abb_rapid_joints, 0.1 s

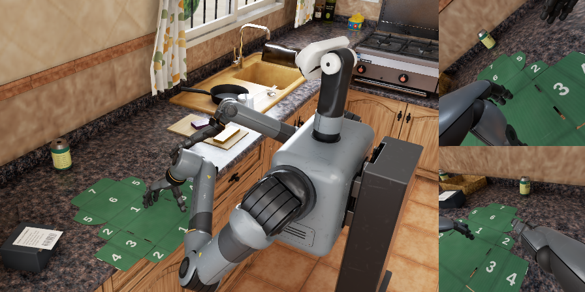R joints 14 45 -8 110 71 -76 31, 546 -210 1015, -29 54 -79, 96 20 -21, 28, tips 58 103 74, 33 143 96, 6 152 102, -22 144 97. L joints 27 13 -47 103 3 -93 58, 530 -13 953, -10 -1 -100, -99 -3 10, 96, tips 22 11 123, 29 -106 123, 6 -108 125, -18 -109 121. Torso joints 747. Base. Camera -200 928 1866, 43 -75 -50, -85 -52 4
T_ROB_R: MoveAbsJ [14.5,44.8,-8.2,109.8,71.5,-76.3,30.9], vmax, fine, tool0;
T_ROB_R: g_MoveTo 27.8;
T_ROB_R: Set_thumb [58.3,103.2,74.0];
T_ROB_R: Set_index [33.3,142.5,96.1];
T_ROB_R: Set_middle [5.6,152.4,101.7];
T_ROB_R: Set_ring [-21.8,143.8,97.2];
T_ROB_L: MoveAbsJ [27.1,12.6,-47.4,103.2,2.6,-92.6,57.7], vmax, fine, tool0;
T_ROB_L: g_MoveTo 96.0;
T_ROB_L: Set_thumb [21.6,10.7,122.8];
T_ROB_L: Set_index [29.1,-106.1,123.1];
T_ROB_L: Set_middle [5.6,-107.6,124.9];
T_ROB_L: Set_ring [-18.2,-108.9,120.6];
Set_torso [746.6];
Set_base [0.0,0.0,0.0];

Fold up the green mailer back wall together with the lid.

T_ROB_R: g_MoveTo 28.9;
T_ROB_R: Set_thumb [65.3,99.2,76.0];
T_ROB_R: Set_index [33.3,139.5,100.1];
T_ROB_R: Set_middle [5.6,152.2,101.9];
T_ROB_R: Set_ring [-21.6,143.8,97.6];
T_ROB_L: Set_thumb [17.4,12.5,121.7];
T_ROB_L: Set_index [29.1,-106.7,124.2];
T_ROB_L: Set_middle [5.6,-107.4,125.0];
T_ROB_L: Set_ring [-18.2,-107.2,121.3];
